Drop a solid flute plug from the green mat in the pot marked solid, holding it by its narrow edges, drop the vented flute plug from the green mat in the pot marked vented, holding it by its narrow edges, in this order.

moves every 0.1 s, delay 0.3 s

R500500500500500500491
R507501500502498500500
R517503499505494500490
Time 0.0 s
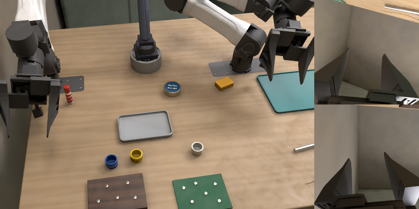C546 R434642361521515403594524524075 L584642406493520402599491491075

R531505498509490499500
R542508498514487499491
R554511498518485500500
R563514498522484501490
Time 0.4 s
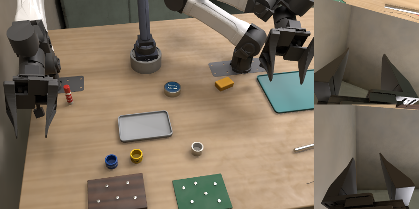C546 R436642360524517405593524528056 L584642406493520402599491491075

R570519498525484503500
R575522498526484504491
R577524499526486506500
R579525500525487507491
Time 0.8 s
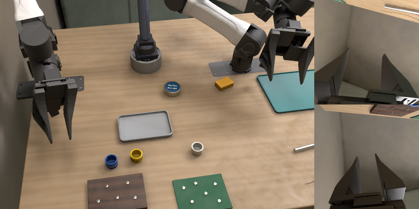C546 R457644358543534416585517550037 L584642406493520402599491491075

R579525500523489508500
R576526501521491508497
R572527501519492508500
R569528501517494508500
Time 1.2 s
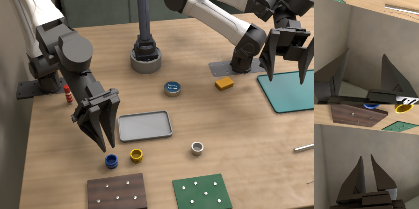C546 R480648356553551432575510566019 L584642406493520402599491491075

R564528501514495507500
R558528501511496506500
R547528501509497505500
R536528499506498505500
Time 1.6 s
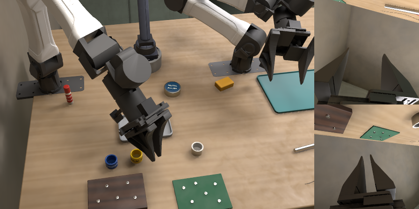C546 R507655354556565448566503575016 L584642406493520402599491491075

R524523499504499504500
R512516499503500503500
hold
hold
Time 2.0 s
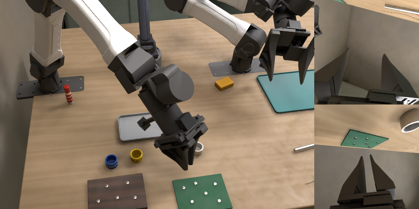C546 R520661354556569455563500578016 L584642406493520402599491491075

R499503500
R501504497502502500500
R503505494502503499500
R505509492503504499500
R506513492504505499500
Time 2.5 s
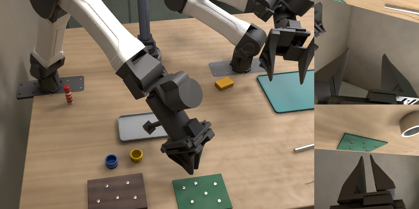C546 R523664353555571456562500578016 L584642406493520402599491491075

R506517493504505499500
R505520495504504500500
R503519496504503501500
R503516497
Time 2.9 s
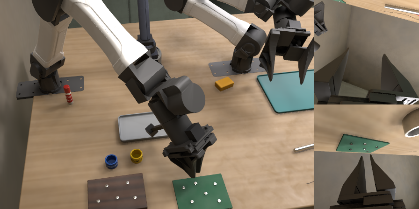C546 R524666351554571456565498576016 L584642406493520402599491491075

R501513499502501501500
R498512502502501502500
R498510503
R498509502502501501500
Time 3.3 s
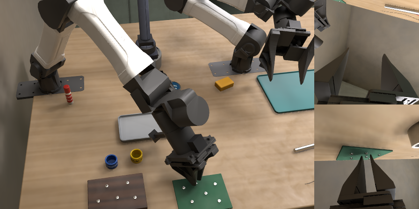C546 R524672350552574457566496575016 L584642406493520402599491491075

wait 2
R498508502502501501497
hold
R498508502502501501497
hold
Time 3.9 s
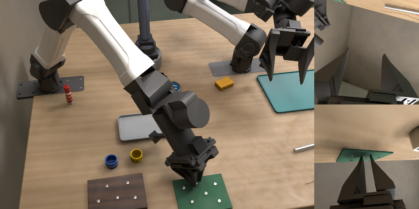C546 R525673350552574458566496575014 L584642406493520402599491491075

R498508502502501502497
hold
hold
hold
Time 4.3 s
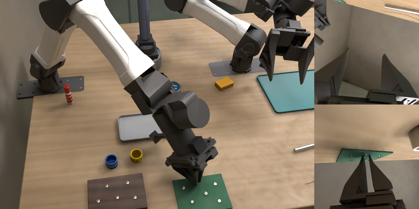C546 R525673350552574457566496575007 L584642406493520402599491491075

hold
hold
R495502504501501501500
R494494504500501500500
R490484506499501499500
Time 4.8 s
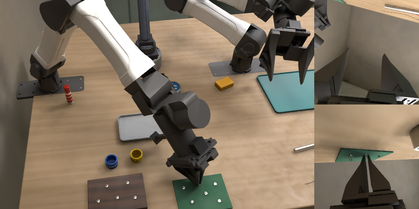C546 R525673350553574457566496575007 L584642406493520402599491491075

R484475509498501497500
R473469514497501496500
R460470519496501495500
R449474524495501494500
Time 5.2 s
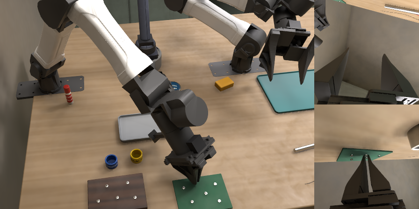C546 R524671351553573457566496575007 L584642406493520402599491491075

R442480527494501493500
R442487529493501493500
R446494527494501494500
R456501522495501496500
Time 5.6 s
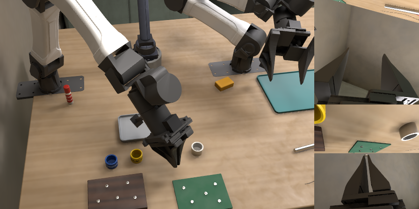C546 R510663358554570454568496573007 L584642406493520402599491491075

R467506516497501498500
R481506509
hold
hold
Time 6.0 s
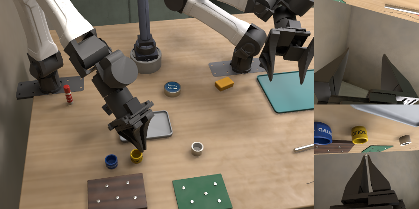C546 R491663368555567450570496571007 L584642406493520402599491491075

R503496498498499498500
R503497498499499498497
R504501499500499500500
R505505500501499501500
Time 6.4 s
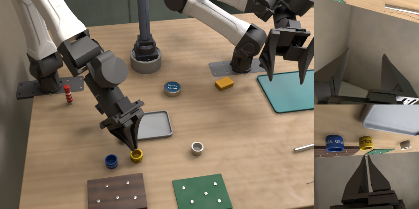C546 R489664369554567449571496571007 L584642406493520402599491491075

R506510501502499502504
R504511500503499503500
R503508500
R501504499501500501510
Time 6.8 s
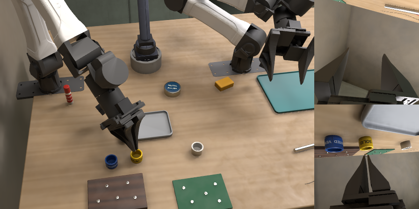C546 R489666369554568450570496571006 L584642406493520402599491491075

R500502501501500501507
hold
hold
hold
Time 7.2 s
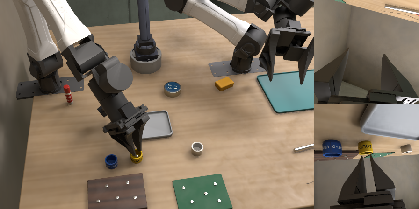C546 R490667369553569452570496571013 L584642406493520402599491491075

hold
R503492498499500499503
R509484495498499498500
R521478488498498498500
R534478480499497499500
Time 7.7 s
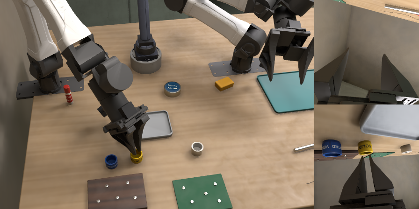C546 R490667369553569452570496571013 L584642406493520402599491491075

R545486474502496501500
R551495471504496504500
R553505470506496506500
R553512470506496507500
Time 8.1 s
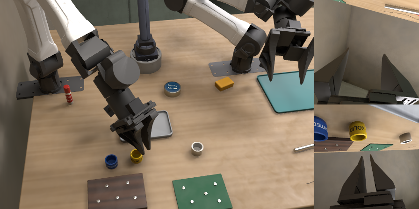C546 R500660363557566450568496573016 L584642406493520402599491491075

R548519473506496507500
R542524476506496506500
R532527482
R523528488
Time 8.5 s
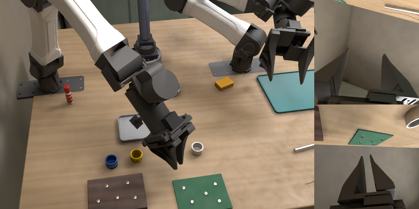C546 R516659352557568453566496575016 L584642406493520402599491491075

R513522495503498504500
hold
R502507501
hold
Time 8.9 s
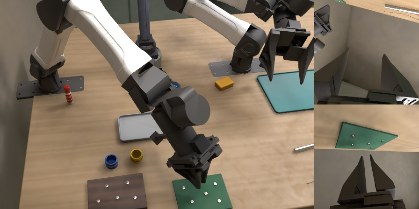C546 R527666345556571457565496576016 L584642406493520402599491491075

R500503501
R503503501
R506505500500499500500
R508509499
R508512499501499501500
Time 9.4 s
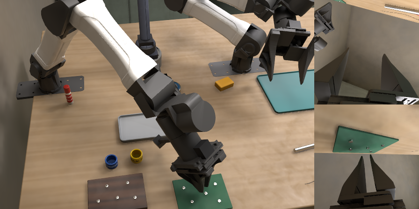C546 R528668345555572458565496576016 L584642406493520402599491491075

R508513498
R506512498501499501500
R501513501
R498512502502500502500
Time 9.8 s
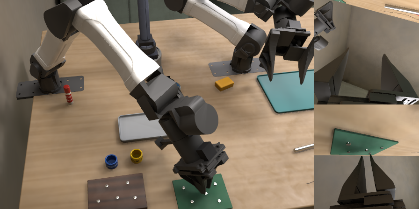C546 R530670345555573458564496577016 L584642406493520402599491491075

R497510503
hold
hold
R498509503502500502497
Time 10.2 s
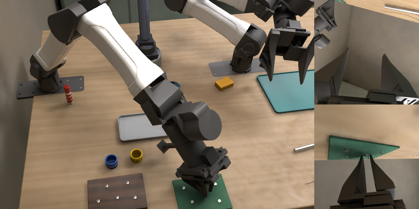C546 R531672344554574459564496577016 L584642406493520402599491491075

hold
R498509503502500502497
hold
R497508503502499502497
hold
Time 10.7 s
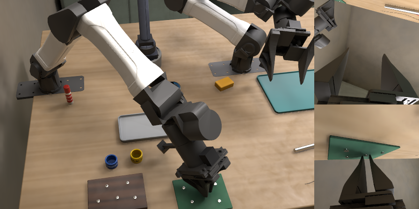C546 R531673344554574459564496577010 L584642406493520402599491491075

R497509504
R497509505502499502500
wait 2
R497502505501500501500
R495494505501500500500
R491486507500500500500
R484478509500500499500
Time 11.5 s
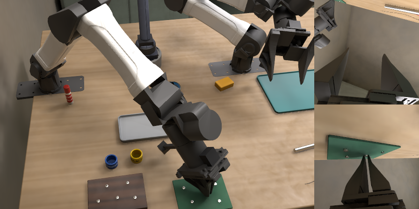C546 R531673344554573458564496577007 L584642406493520402599491491075

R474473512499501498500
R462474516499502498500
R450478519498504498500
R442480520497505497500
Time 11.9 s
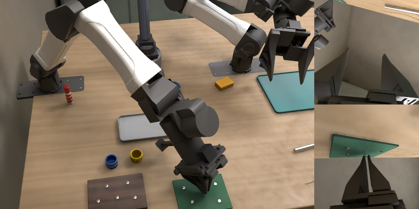C546 R528669345555572458564496576007 L584642406493520402599491491075

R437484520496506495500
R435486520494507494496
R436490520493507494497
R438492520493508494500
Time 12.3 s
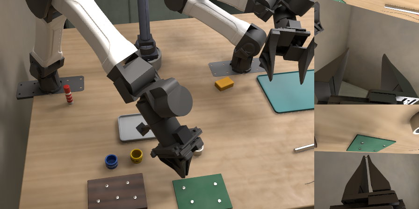C546 R514663351553572456567496574007 L584642406493520402599491491075

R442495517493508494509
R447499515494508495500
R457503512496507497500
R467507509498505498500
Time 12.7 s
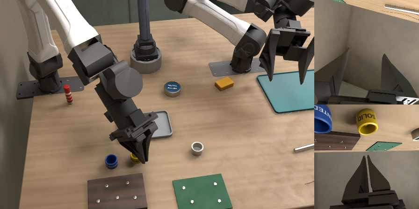C546 R490661360551568448574496567006 L584642406493520402599491491075

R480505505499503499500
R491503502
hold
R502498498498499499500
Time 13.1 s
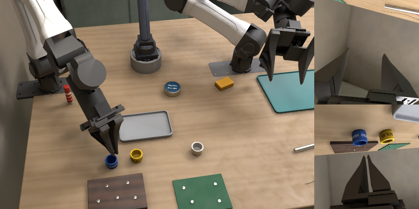C546 R476663364548566442579496561007 L584642406493520402599491491075

hold
R502498499498499499504
R503502499500499500500
R504507500502499501500
R505511499504499502500
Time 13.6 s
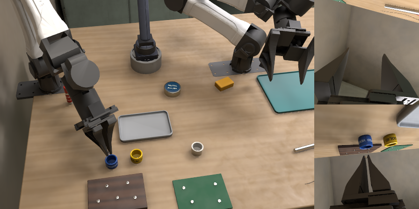C546 R474664365547566442580496560007 L584642406493520402599491491075

R505512499504499503500
R503508500
R501505501502499501510
R500502501501500500507
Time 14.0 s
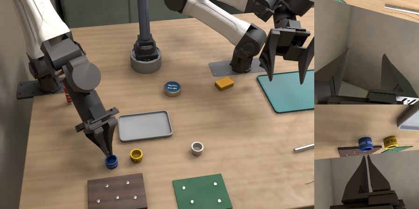C546 R474666365546568443580496560006 L584642406493520402599491491075

hold
hold
hold
hold
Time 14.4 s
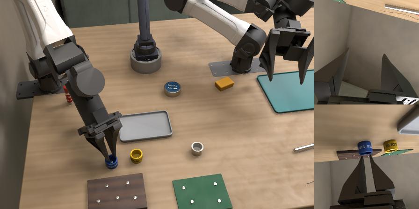C546 R475668365546570445580496560013 L584642406493520402599491491075

R499490503501499501500
R498479505500498501500
R494464509500497502500
R488458517501496504537
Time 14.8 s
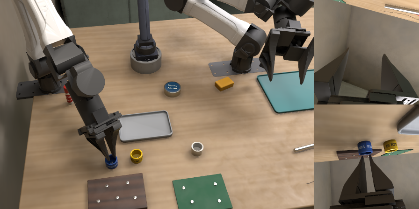C546 R475668365546570445580496560013 L584642406493520402599491491075

R481457525502496505500
R475461533502496505500
R473470536500497503500
R474478534499497502500
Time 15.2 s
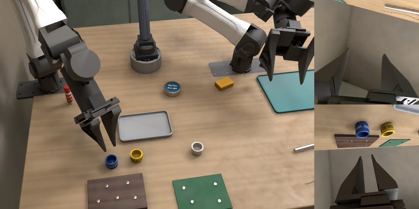C546 R475655365548566442579497562034 L584642406493520402599491491075

R481490526499498501500
R488499517
hold
hold
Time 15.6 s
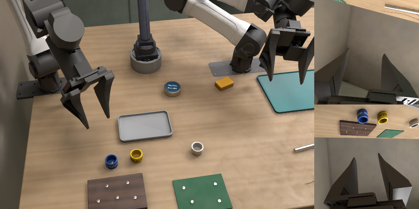C546 R469642372549563440578499563050 L584642406493520402599491491075

R498503504
hold
hold
hold
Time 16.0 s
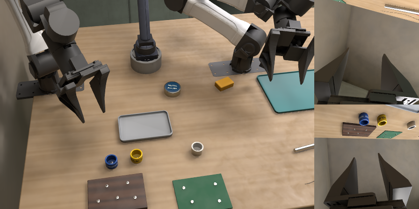C546 R467642375549563440577500563050 L584642406493520402599491491075

hold
hold
hold
hold
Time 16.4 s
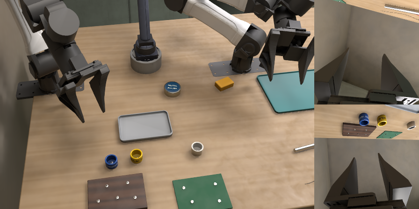C546 R467642375549563440577500563050 L584642406493520402599491491075

hold
hold
hold
hold
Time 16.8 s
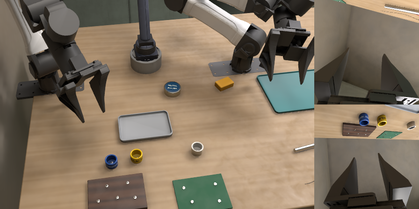C546 R467642375549563440577500563050 L584642406493520402599491491075

done
